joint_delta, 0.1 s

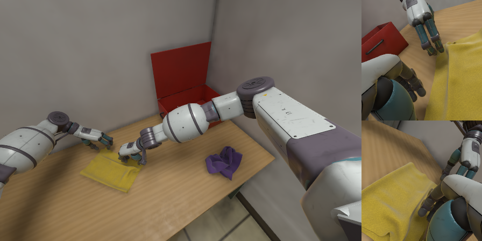R joints 85 22 -114 101 41 -28 41, 546 163 849, 4 8 -100, 39 92 9, 53, tips 23 18 154, 30 92 154, 5 92 154. L joints 52 46 -50 68 105 -79 -90, 669 334 854, 0 -11 -99, 9 99 -11, 51, tips 19 -20 153, 30 -91 155, 6 -92 155. Torso joints 563. Base. Head -12 45. Camera 117 -17 1545, 69 -15 -71, -21 -98 0

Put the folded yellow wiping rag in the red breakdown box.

R519494492504530494494499t499502499i500502500m500502500 L467551512582497564593501t502499500i500498500m500498500 B500500500
